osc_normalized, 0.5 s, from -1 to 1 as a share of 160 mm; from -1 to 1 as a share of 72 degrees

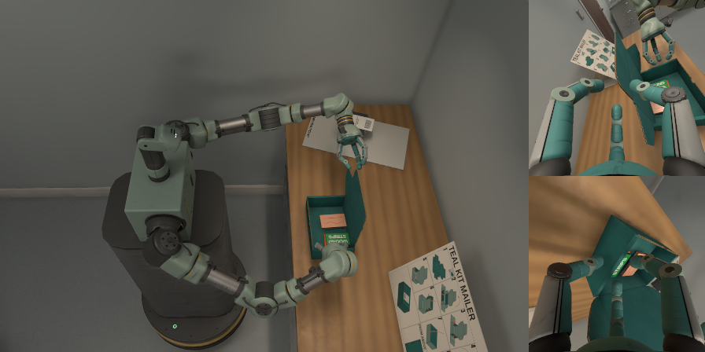R 594 -133 947, 0 56 -83, -1 83 56, 44, tips 0 -31 147, 26 15 146, -26 15 147. L 697 121 1133, 17 -94 -31, -98 -17 -3, 43, tips 0 30 146, 26 -15 146, -25 -15 147. Base. Camera 343 -770 2356, 1 57 -82, 100 -2 0

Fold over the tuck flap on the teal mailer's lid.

[0.007, -0.005, -0.014, 0.000, 0.000, 0.000, 0.25, 0.000, -0.009, -0.004, 0.009, 0.002, -0.003, -0.008, 0.009, -0.003, 0.003, -0.130, -0.042, 0.000, 0.000, 0.000, 0.38, 0.000, 0.000, 0.000, 0.000, 0.000, 0.000, 0.000, 0.000, 0.000, 0.000, 0.000, 0.000]
